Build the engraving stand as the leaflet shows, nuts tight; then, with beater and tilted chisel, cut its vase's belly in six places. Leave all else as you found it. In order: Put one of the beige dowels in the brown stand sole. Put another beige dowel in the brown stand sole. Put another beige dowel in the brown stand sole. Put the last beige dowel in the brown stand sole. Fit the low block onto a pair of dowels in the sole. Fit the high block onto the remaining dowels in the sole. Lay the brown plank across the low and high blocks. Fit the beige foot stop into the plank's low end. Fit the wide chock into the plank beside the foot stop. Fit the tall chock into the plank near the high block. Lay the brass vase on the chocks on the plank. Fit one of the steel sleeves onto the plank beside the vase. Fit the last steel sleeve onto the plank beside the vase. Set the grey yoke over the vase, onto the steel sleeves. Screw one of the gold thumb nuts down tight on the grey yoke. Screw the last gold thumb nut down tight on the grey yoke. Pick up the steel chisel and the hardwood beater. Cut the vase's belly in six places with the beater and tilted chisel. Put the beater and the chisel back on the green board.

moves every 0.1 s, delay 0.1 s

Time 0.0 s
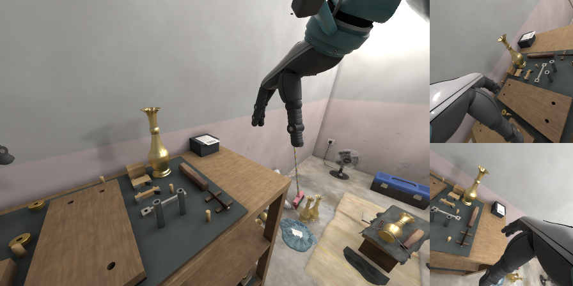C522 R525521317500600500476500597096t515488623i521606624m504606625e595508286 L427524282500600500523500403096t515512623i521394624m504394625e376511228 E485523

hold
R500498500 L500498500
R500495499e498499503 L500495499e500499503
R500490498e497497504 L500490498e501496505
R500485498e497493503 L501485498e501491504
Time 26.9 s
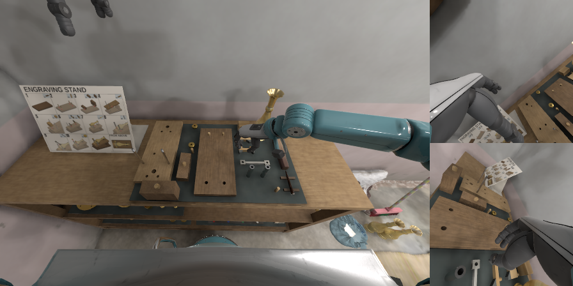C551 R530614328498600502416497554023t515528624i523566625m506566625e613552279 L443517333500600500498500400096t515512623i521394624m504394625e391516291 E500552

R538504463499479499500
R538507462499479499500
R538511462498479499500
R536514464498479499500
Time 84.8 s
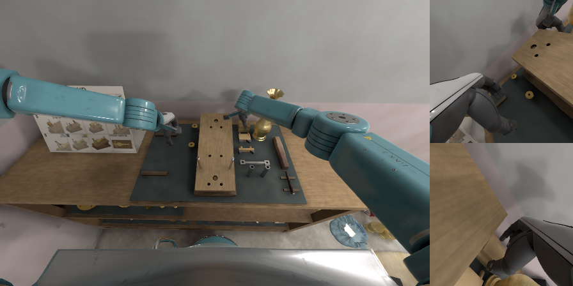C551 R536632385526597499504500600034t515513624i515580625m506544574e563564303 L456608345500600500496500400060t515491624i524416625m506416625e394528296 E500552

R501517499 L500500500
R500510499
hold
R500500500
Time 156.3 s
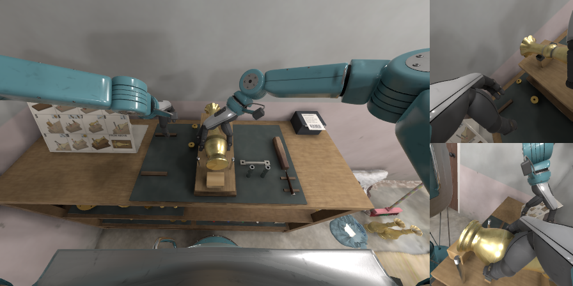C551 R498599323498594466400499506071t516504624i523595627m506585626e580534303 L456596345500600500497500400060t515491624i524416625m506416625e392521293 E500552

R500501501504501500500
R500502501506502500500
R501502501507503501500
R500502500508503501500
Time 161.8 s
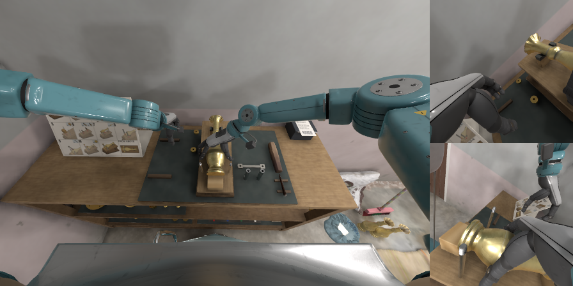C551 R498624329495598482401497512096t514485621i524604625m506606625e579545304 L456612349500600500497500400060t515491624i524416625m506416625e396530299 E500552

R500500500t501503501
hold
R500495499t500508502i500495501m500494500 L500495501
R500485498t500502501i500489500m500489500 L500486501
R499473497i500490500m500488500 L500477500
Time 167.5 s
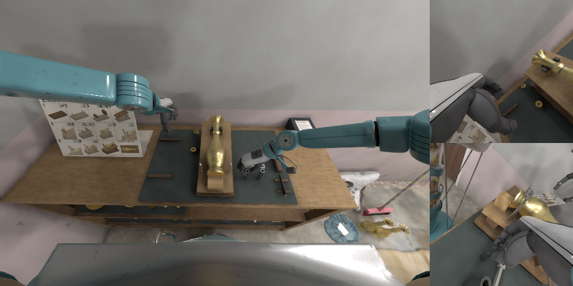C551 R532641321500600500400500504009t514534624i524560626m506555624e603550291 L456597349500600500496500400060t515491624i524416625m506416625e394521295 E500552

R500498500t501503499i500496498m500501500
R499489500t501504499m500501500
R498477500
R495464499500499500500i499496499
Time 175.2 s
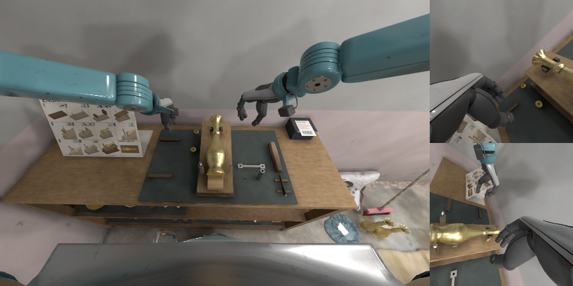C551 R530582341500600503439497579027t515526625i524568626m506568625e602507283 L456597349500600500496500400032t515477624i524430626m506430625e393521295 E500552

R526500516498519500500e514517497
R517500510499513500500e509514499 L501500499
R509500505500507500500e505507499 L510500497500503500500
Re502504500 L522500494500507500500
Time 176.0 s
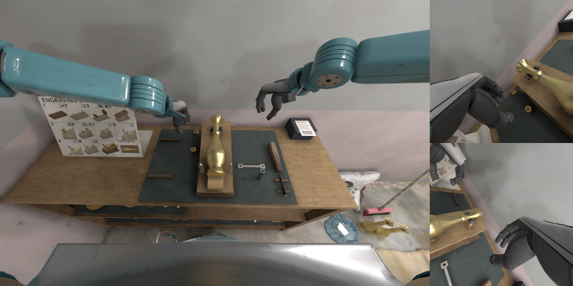C551 R541582346500600501461499592027t515526625i524568626m506568625e607513282 L473597344500600500478500402032t515477624i524430626m506430625e404520301 E500552

L553500485500517499500e534500514
L553500485500517499500e533500512
L553500484500518499500e535502511
L553500484500517500500e536501509
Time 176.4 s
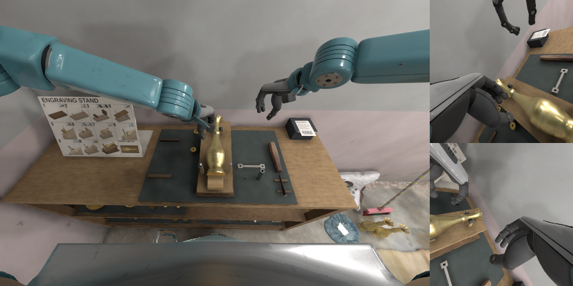C551 R541582346500600501461499592027t515526625i524568626m506568625e607513282 L495597337500600500454500411032t515477624i524430626m506430625e419520306 E500552

L553502485500517500500e537504508
L553505485500517499500e538508507
L550512486501517499500e538510505
L548520486501516499500
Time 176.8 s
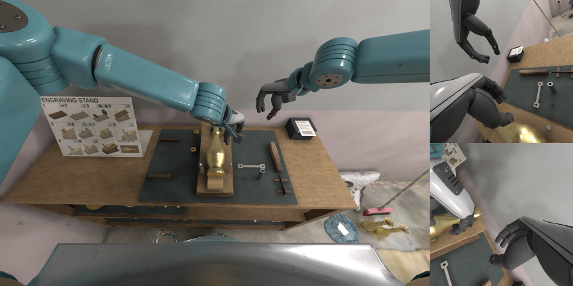C551 R541583346500600501461499592027t515526625i524568626m506568625e607514282 L518599330500600500433500426032t515477624i524430626m506430625e436523309 E500552

L544530487500514500500
L540535489500513500500e531540502
L536540490500512499500e523555500
L533542491500511499500e519562496
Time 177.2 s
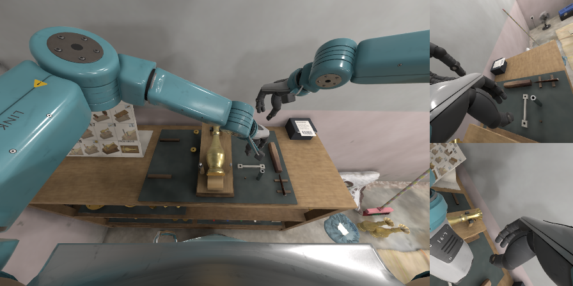C551 R541582346500600501461499592027t515526625i524568626m506568625e607513282 L534609325499600500420499440032t515477624i524430626m506430625e447532309 E500552

L527542492501509499500e517560491
R500500500 L522540494501507500500e515555487
L513533497501504500500e509543487
L505525498e503531490
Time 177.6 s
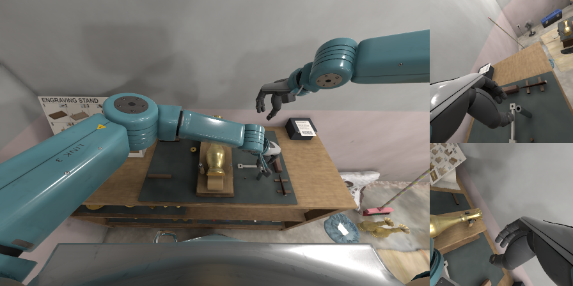C551 R541582346500600501461499592027t515526625i524568626m506568625e607513282 L547626321500600500413500451032t515477624i524430626m506430625e456557306 E500552

L500514500e498517494
hold
L499501501500500500500
hold
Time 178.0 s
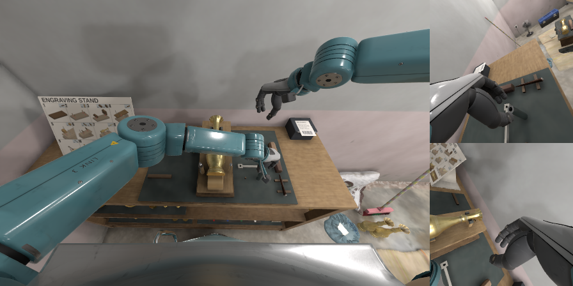C551 R541582346500600501461499592027t515526625i524568626m506568625e607513282 L548633321500600500412500452032t515477624i524430626m506430625e457565303 E500552

hold
hold
L500508500e500510496
L500517500500501499500e500520492
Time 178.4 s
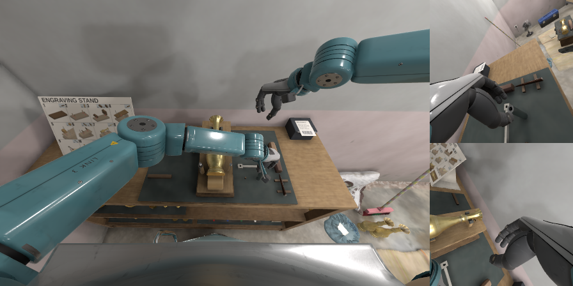C551 R541582346500600501461499592027t515526625i524568626m506568625e607513282 L548633321500600500412500453032t515477624i524430626m506430625e457565303 E500552

L500521500e500523490
L500518501e501520490
L501511500e501512493
hold
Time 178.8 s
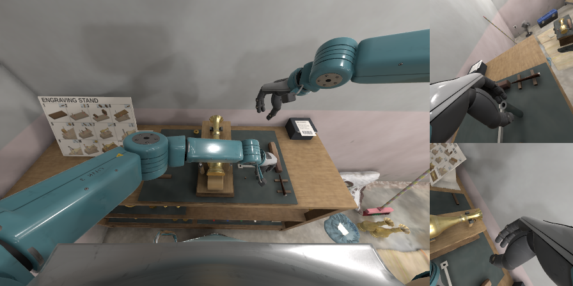C551 R541582346500600501461499592027t515526625i524568626m506568625e607513282 L548641321501600500412500453032t515477624i524430626m506430625e457574299 E500552

L500500500
hold
Lt500497500i500504500m500503500
Lt500495500i500506500m500505500
Lt500495500i500507500m500505500
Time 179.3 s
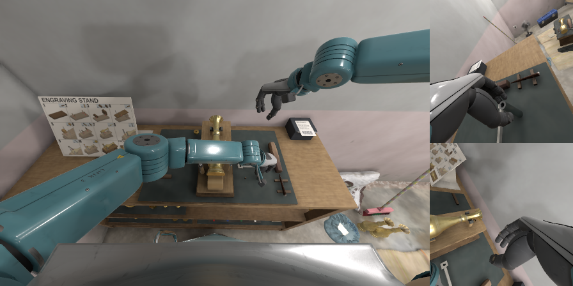C551 R541582346500600501461499592027t515526625i524568626m506568625e607513282 L548641321501600500412501453027t515474624i524433626m506432625e457574299 E500552

Lt500495500i500507500m500505500
Lt500496500i500507500m500505500
Lt500496500i500507500m500505500
Lt500496500i500507499m500505500
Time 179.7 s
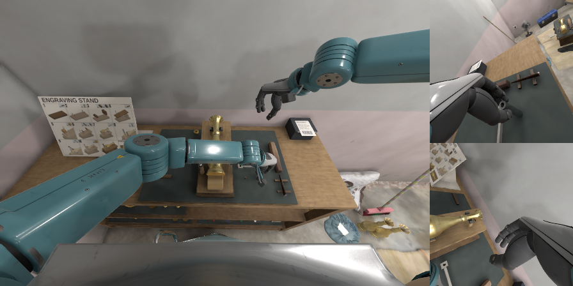C551 R541582346500600501461499592027t515526625i524568626m506568625e607513282 L548641321501600500412501453015t515470625i524441626m506439626e457574299 E500552

Lt500501500i500502499m500505500
Lt500501500m500505500
Lm500503500
Lt500493498i499503499m500500499
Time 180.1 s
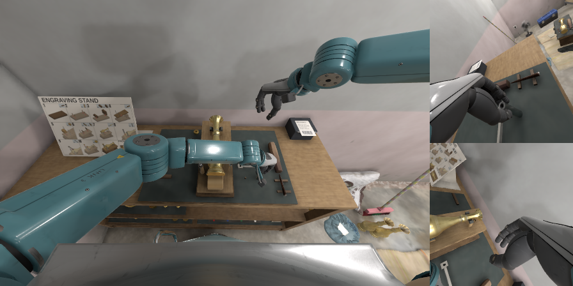C551 R541582346500600501461499592027t515526625i524568626m506568625e607513282 L548641321501600500412501453013t515471625i524443625m506444626e457574299 E500552

Lt501488497i499505499m500501498
Lt500490498
Lt501493499m500503499
hold
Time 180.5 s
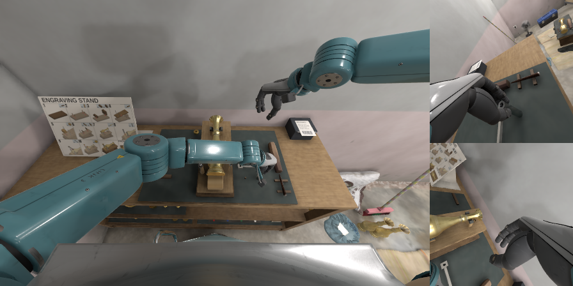C551 R541582346500600501461499592027t515526625i524568626m506568625e607513282 L548641321501600500412501453010t515468624i524444626m506442625e457574299 E500552

hold
hold
L499491499e496501501
L497481498501501500500e491502501
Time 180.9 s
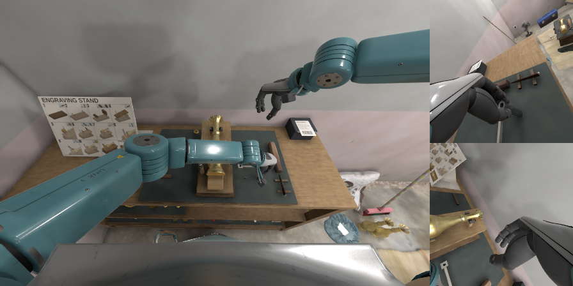C551 R541582346500600501461499592027t515526625i524568626m506568625e607513282 L548641321500600500412500453010t515468625i524444626m506443625e457574299 E500552

L491471497502504500500e483503503
L484465495502507501500e476497507
L477462493503510501500t501492497i499505498
L473461491504512501500t501491497i499506498m500503498
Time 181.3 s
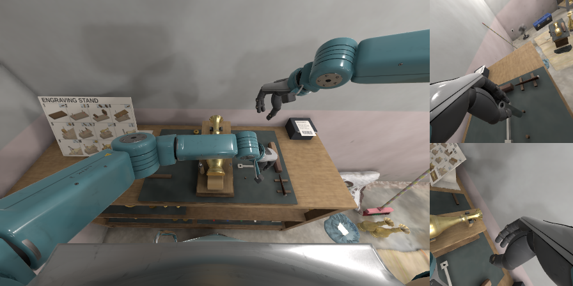C551 R541582346500600501461499592027t515526625i524568626m506568625e607513282 L543628319500600503408501460010t515468625i524444626m506443625e450575300 E500552

L470462489504512501500m500504498
L469462489504513501500
L469462489504513501500
L470462489504513502500
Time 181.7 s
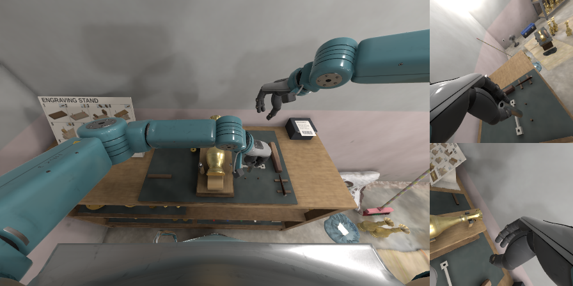C551 R541582346500600501461499592027t515526625i524568626m506568625e607513282 L530612315501600510403503477009t515467624i524444626m506443625e435567305 E500552

L470461489504513502500
L470462489503513501500e470471503
L472465490503512501500
L475471492503510501500
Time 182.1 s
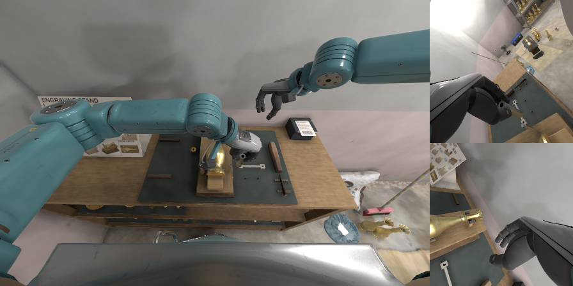C551 R541582346500600501461499592027t515526625i524568626m506568625e607513282 L516594311502599517400503498009t515467624i524444626m506443625e419554307 E500552

L483486495502507501500
L490501499501505501500
L496505500
hold
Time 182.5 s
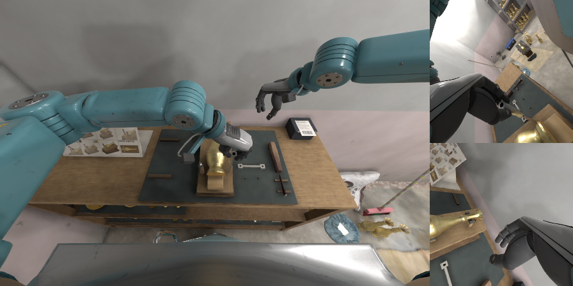C551 R541582346500600501461499592027t515526625i524568626m506568625e607513281 L511592310503598519400502506009t515467624i524444626m506443625e414552306 E500552

L500500500
hold
L500500500
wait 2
L501500500i498507498
L501501501
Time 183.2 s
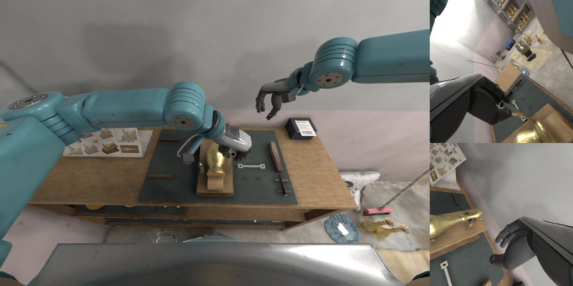C551 R541582346500600501461499592027t515526625i524568626m506568625e607513282 L511592310503598519400502506009t515467624i524444626m506443625e414552307 E500552

L501502501499500500500
L500502501
L500504501
L500508501
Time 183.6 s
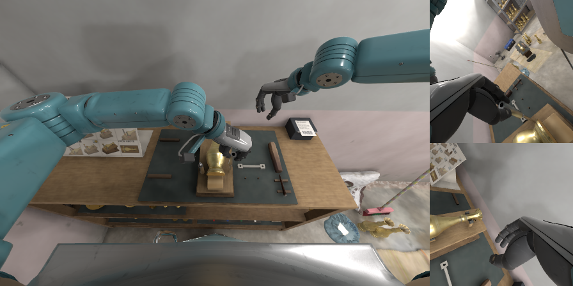C551 R541582346500600501461499592027t515526625i524568626m506568625e607513281 L511593310503598518400502506009t515468624i524444626m506443625e414552307 E500552

L500515502
L499524504500500500500
L499529506
L499530505
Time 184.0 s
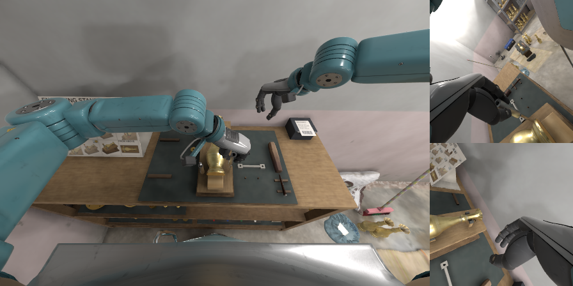C551 R541582346500600501461499592027t515526625i524568626m506568625e607513282 L511599312503598518400502506009t515468624i524446626m506443625e414557306 E500552

L499530505
L500530505
L500530505
L500528505t502490498m500502499
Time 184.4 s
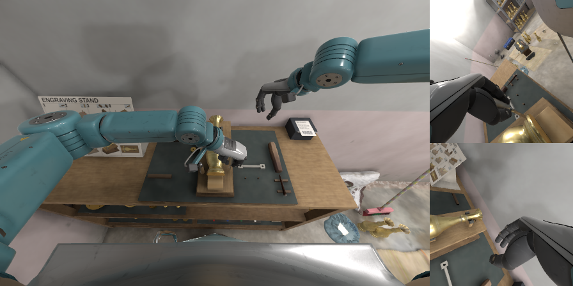C551 R541582346500600501461499592027t515526625i524568626m506568625e607513282 L511611314503598518400502506008t515468624i523446625m506443625e414564304 E500552

L500520504i499504498m500503499
L500513503t500494499i500501500
L500509502i500501500
Lm500501500
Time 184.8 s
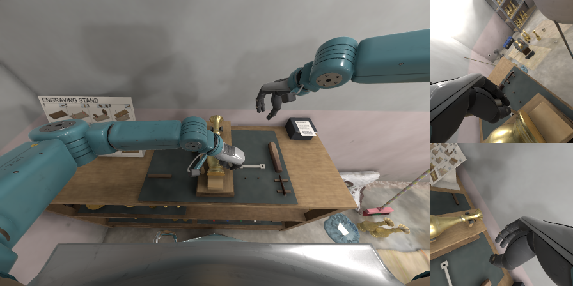C551 R541582346500600501461499592027t515526625i524568626m506568625e607513282 L512617315503598519400502506000t516463624i523449624m506447624e415566303 E500552

L499508502
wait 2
L499506502
L499504501
L499503501
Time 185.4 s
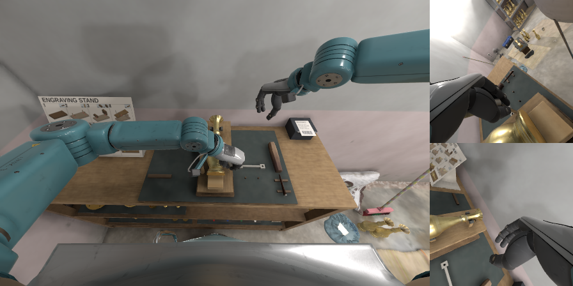C551 R541582346500600501461499592027t515526625i524568626m506568625e607513282 L511617315502598519400501506000t516463624i523449625m506447624e415566303 E500552

L500501501
hold
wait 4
L500502501499500498500
L500502501499500497500
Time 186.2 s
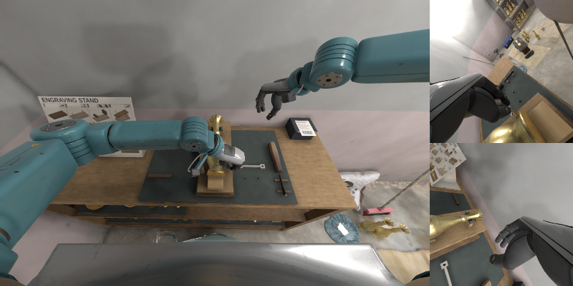C551 R541582346500600501461499592027t515526625i524568626m506568625e607513282 L511617315502598518400501506000t516463624i523449625m506447624e415566303 E500552

L500502501499500497500
L500502501499501496500
L500503502498501495500
L500504502497501493500
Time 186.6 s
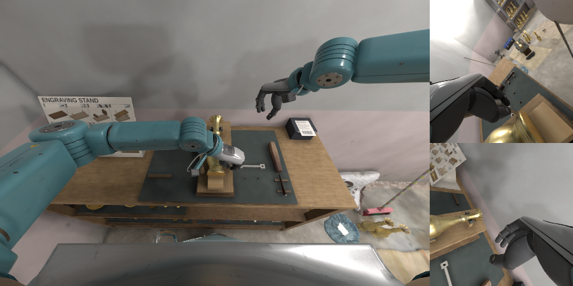C551 R541582346500600501461499592027t515526625i524568626m506568625e607513282 L512617315505598518400504506000t516464624i523450625m506447624e414566303 E500552

L501505502497501492500
L500506503497501493500
L499509503497501494500t500490497
L499512504e495505496
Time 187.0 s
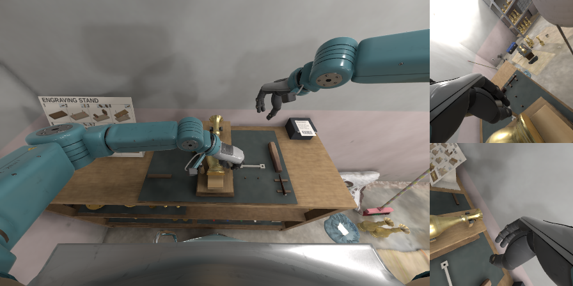C551 R541582346500600501461499592027t515526625i524568626m506568625e607513282 L512616315511598515401510507004t516467625i523450624m506447624e412567302 E500552

Le495505496
L498513503
hold
hold
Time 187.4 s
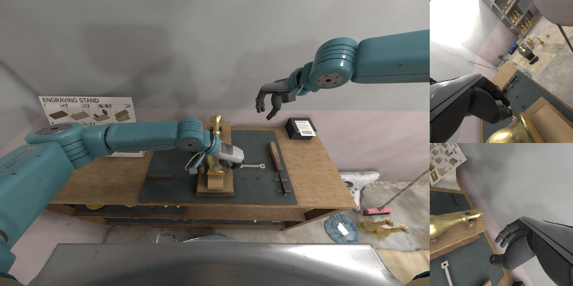C551 R541582346500600501461499592027t515526625i524568626m506568625e607513282 L513617315512598516401511507004t517468625i523450624m506447624e412567302 E500552

L498510502
L498507502
L499505502
L499503501
L499503501
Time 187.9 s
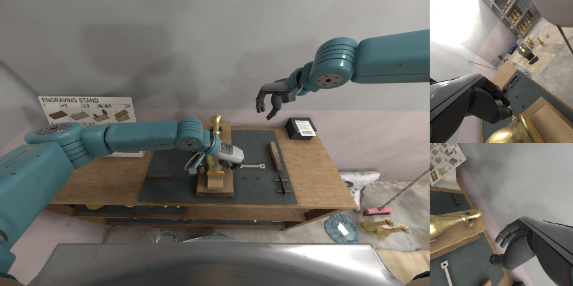C551 R541582346500600501461499592027t515526625i524568626m506568625e607513282 L512616315512598515401511507004t517468625i523450624m506447624e412567302 E500552

hold
L499507502
L499511503
L499520504
